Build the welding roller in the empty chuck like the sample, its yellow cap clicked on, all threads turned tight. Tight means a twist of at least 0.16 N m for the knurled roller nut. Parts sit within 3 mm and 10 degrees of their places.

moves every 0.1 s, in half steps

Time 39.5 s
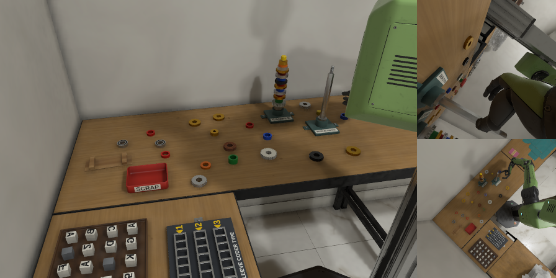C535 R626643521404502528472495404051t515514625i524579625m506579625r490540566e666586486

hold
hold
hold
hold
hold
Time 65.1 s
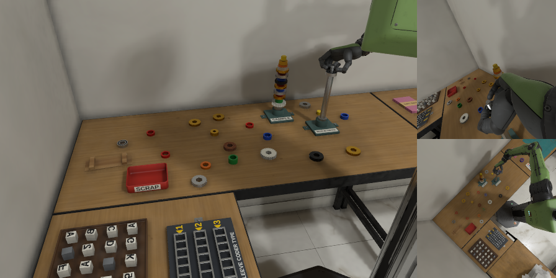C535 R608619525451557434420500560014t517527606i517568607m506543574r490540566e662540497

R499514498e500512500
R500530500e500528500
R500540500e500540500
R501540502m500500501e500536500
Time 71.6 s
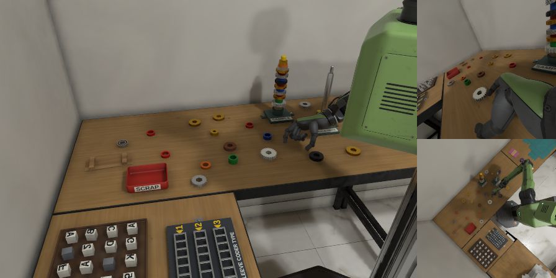C535 R573668482451559436424507564045t515506622i515588623m506544574r490540566e667590490

R460502503518524481500
R466500505518526481500
R472496506520528483500
R478494507518528484500
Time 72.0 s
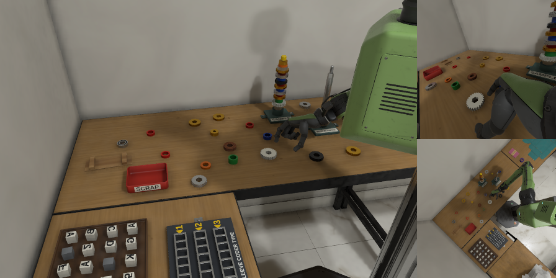C535 R565668484449573454438507578045t515506622i515588623m506544574r490540566e668596486

R484494505516524485500
R487496502513522488500
R491496502510518490500
R494498499505512494500
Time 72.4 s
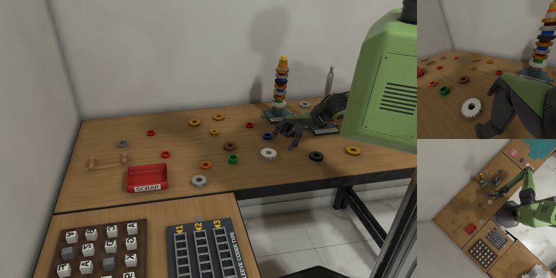C535 R562667485450581470453503588045t515506622i515588623m506544574r490540566e669605477

hold
R500500500
hold
hold
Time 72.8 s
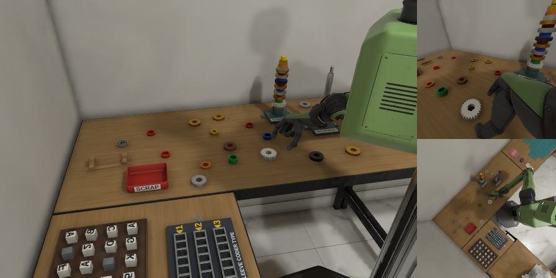C535 R562667485450582472454503589045t515506622i515588623m506544574r490540566e668607475

hold
R491502494503506500500
R478506491506512501500
R468506487504512502500
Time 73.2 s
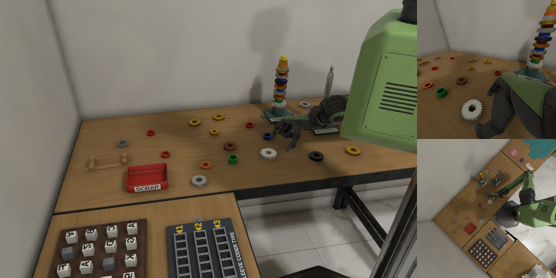C535 R561668485449582474457502590045t515506622i515588623m506544574r490540566e667613468

R465508487504510502500
R468516487503508500500
R472522489
R478526491500502503500
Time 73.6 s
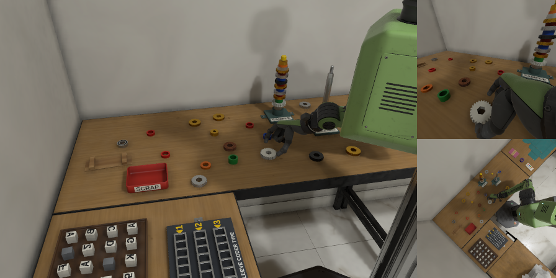C535 R553671482447582480463500593045t515506622i515588623m506544574r490540566e660627452

R486526495500502503500
R496522498498502501500
R499516498t500501498i500497495
R499512498t500503497i500497498
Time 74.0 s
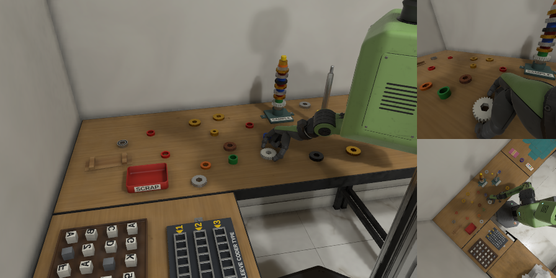C535 R551676481446582479464500593044t515506621i515587622m506544574r490540566e657630447

R496510498t501506499i501495499m500500499r500500499
R496508498t501511499i501490499m500500497r500500497
Rt500516498i501485497
R498506501t499513498m500500497r500500497
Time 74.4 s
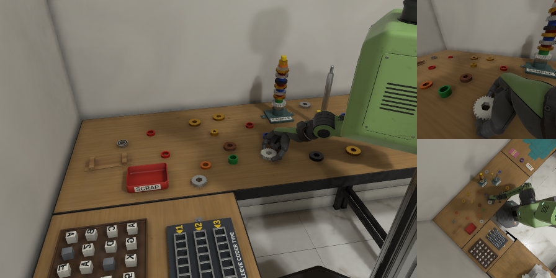C535 R550677481446581479464500593035t517512619i516580619m506544572r490540564e656631446

Ri501491498m500500497r500500497
Rm500500497
Rm500500497r500500497
Ri501490499m500500497r500501497
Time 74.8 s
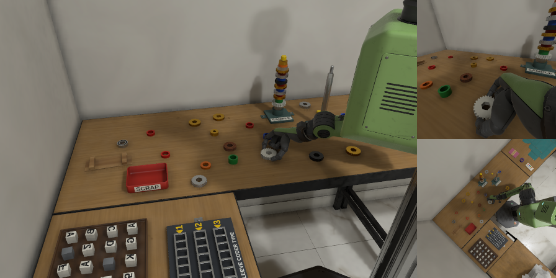C535 R550677481446581479464500593034t518513619i516580619m506544569r490540561e656631446

hold
Rm500500497r500501497
hold
Rm500500497r500501498
R497502502
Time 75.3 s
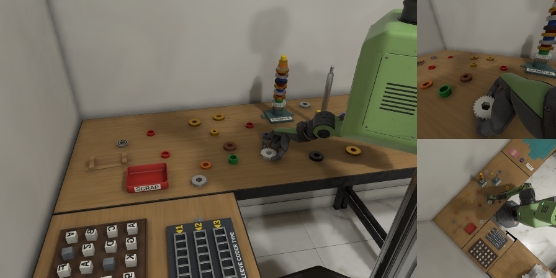C535 R550677481446581479464500593034t518513619i516580619m506544564r490542556e656631446

R497494502e497494500
R500482503e497480500
R498470501e498468501
R500458500e500462503
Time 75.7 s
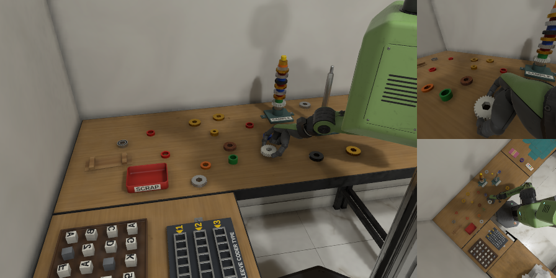C535 R550672481446582480465500593034t516514619i516581619m506544563r490542556e656627446

R500448500e501458504
R500448500e502456506
R500458500e500458500
R500458500e500458500
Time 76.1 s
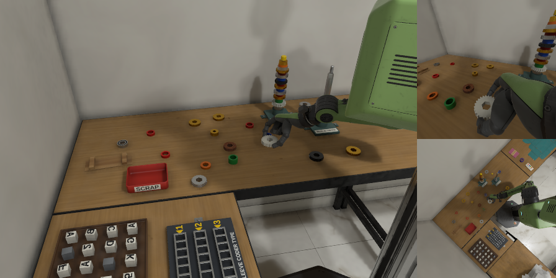C535 R550662481446582480465500594033t516515620i516582620m506544563r490542556e656618447

R500460500e499458498
R500458500e499458498
R500458500e499458498
R500456500e500458500
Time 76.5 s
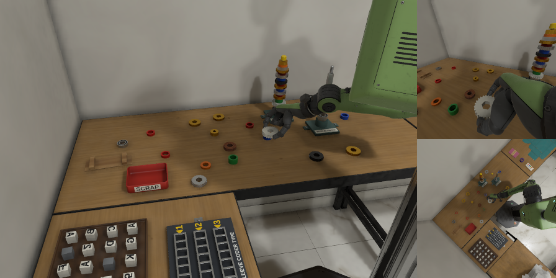C535 R550653481446582480465500593033t516516620i516582620m506544563r490542556e656609447

R500456500t500507498i501487498m500501500r500501500e500458500
R500458500e499458498
R500458500e499458498
R500460500e499458498
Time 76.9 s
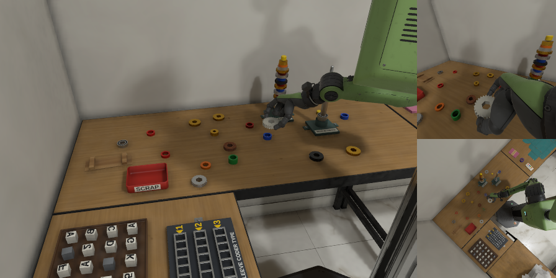C535 R550644481446582480465500593033t517516620i515582620m506545563r490543556e656600447

R500456500e500458500
R500458500e499458498
R500456500e500458500
R500460500e499460498
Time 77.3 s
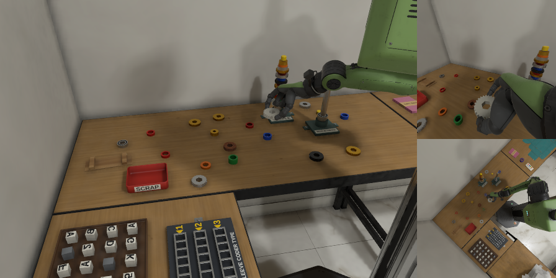C535 R550634481446582480465500593033t517516621i515583620m506545563r490543556e656591447

R500460500e499460498
R500460500e498460497
R500466500e496460495
R500478500e495470494
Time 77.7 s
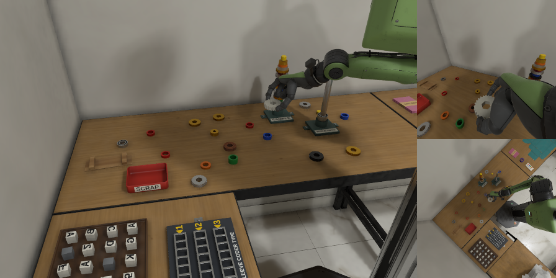C535 R550627481446582480464500593033t517516621i515583620m506545563r490543556e656582446

R499490498
hold
hold
hold
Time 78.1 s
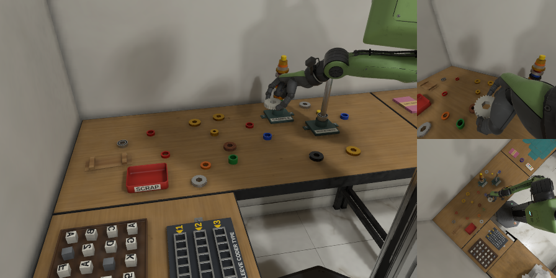C535 R550626481446582480464500593033t517516621i515583620m506545563r490543556e656580446

hold
R500498500
B500500496
B500500486
B500500474
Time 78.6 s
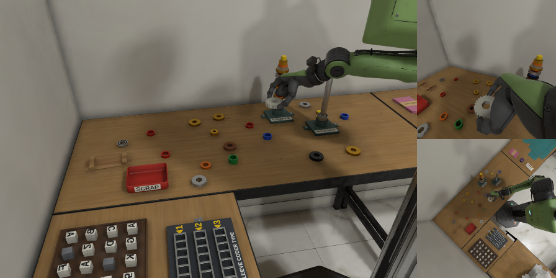C535 R551626482446582480466500594033t517516621i515583620m506545563r490543556e657580445

B500500461
R503498500 B500500451
B500500441
B500500434
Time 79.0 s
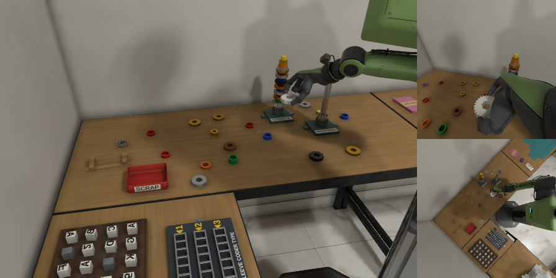C535 R565626488443582488479500598033t517516621i515583620m506545563r490543556e664580437

B500500427
R500500500 B500500423
B500500421
B500500422
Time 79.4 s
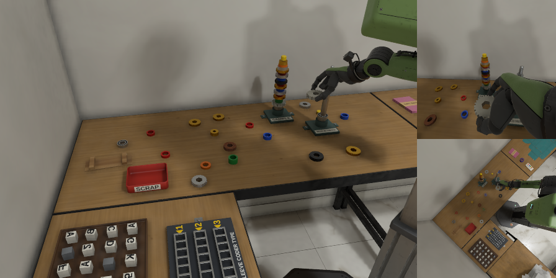C535 R591626495442582503504500600033t517516621i515583620m506545563r490543556e673580423

B500500423
B500500426
B500500432
B500500440
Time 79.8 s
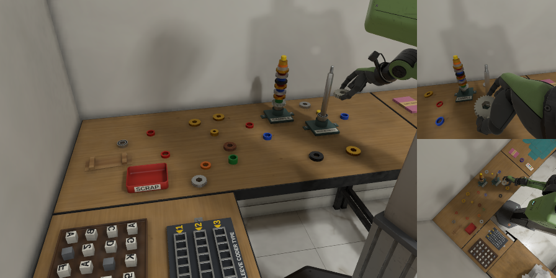C535 R613626495444581515525500597033t517516621i515583620m506545563r490543556e678580407

B500500449
Rt498507497 B500500459
B500500471
B500500483
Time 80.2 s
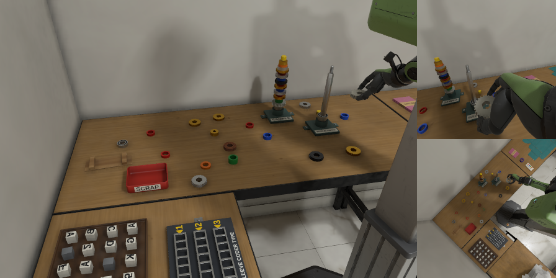C535 R624626494446581521535500594033t516516620i515583620m506545563r490543556e680580397

R496500501
hold
R498500501
hold
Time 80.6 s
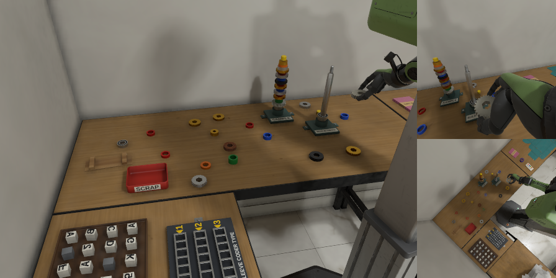C535 R624626494446582521536500593033t516516620i515583620m506545563r490543556e679580396

hold
R486480521500502500500
R471458545503506500500
R460438560503508500500
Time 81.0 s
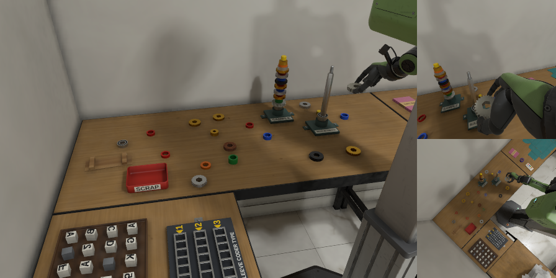C535 R621620500446581523539499592033t516516620i515583620m506545563r490543556e676583400

R459430566503508500500
R465428569503508500500
R469434571503508500500
R473456573500506500500
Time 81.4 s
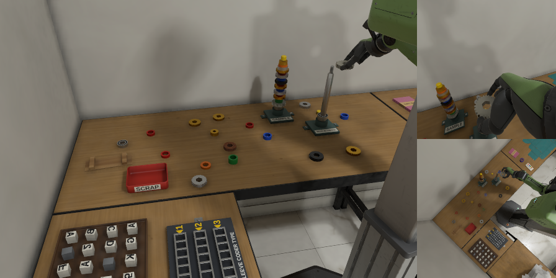C535 R613606515447580528544498590033t516516620i515583620m506545563r490543556e664591415

R477484572497504500500
R483506558497504500500t500507497
R487516540497502500500
R493524520
